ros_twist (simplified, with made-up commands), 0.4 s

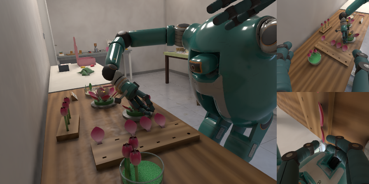R 399 -17 860, -46 64 -61, -4 -70 -71, 14, tips 0 -16 145, 12 15 147, -12 15 147. L 392 315 1175, 51 -70 -50, -84 -52 -13, 126, tips 0 75 145, 12 -74 147, -12 -74 147. Base. Camera 716 597 1159, -38 -87 -31, -91 42 -6

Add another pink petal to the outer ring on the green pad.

right_twist: {linear: {x: -0.018, y: 0.025, z: -0.029}, angular: {x: 0.00, y: 0.00, z: 0.00}}
right_gripper: {position: 0.014}
right_thumb: {thumb_x: 0.000, thumb_y: 0.000, thumb_z: 0.000}
right_index: {index_x: 0.000, index_y: 0.000, index_z: 0.000}
right_middle: {middle_x: 0.000, middle_y: 0.000, middle_z: 0.000}
left_twist: {linear: {x: 0.000, y: 0.000, z: 0.000}, angular: {x: 0.00, y: 0.00, z: 0.00}}
left_gripper: {position: 0.126}
left_thumb: {thumb_x: 0.000, thumb_y: 0.000, thumb_z: 0.000}
left_index: {index_x: 0.000, index_y: 0.000, index_z: 0.000}
left_middle: {middle_x: 0.000, middle_y: 0.000, middle_z: 0.000}
cmd_vel: {linear: {x: 0.000, y: 0.000}, angular: {z: 0.000}}
